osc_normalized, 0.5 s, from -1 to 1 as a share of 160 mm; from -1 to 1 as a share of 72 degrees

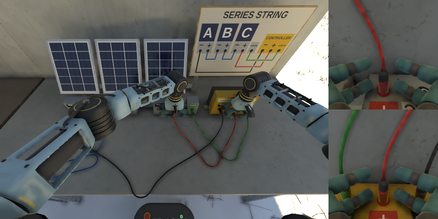R 532 -350 914, 1 0 -100, -4 100 0, 31, tips 19 -23 109, 19 24 109, -19 24 109, -19 -24 109. L 532 -46 913, 0 0 -100, -2 100 0, 31, tips 19 23 109, 19 -24 109, -19 -24 109, -19 24 109. Base. Head 0 51. Camera 131 -2 1458, 63 0 -78, 0 -100 0

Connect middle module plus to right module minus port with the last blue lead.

[-0.282, 0.142, 0.398, 0.007, -0.045, 0.056, 0.45, 0.000, 0.000, 0.000, 0.000, 0.000, 0.000, 0.000, 0.000, 0.000, 0.000, 0.000, 0.000, -0.263, 0.107, 0.402, -0.020, -0.044, 0.056, 0.46, 0.000, 0.000, 0.000, 0.000, 0.000, 0.000, 0.000, 0.000, 0.000, 0.000, 0.000, 0.000, 0.000, 0.000, 0.000, 0.000, 0.000]
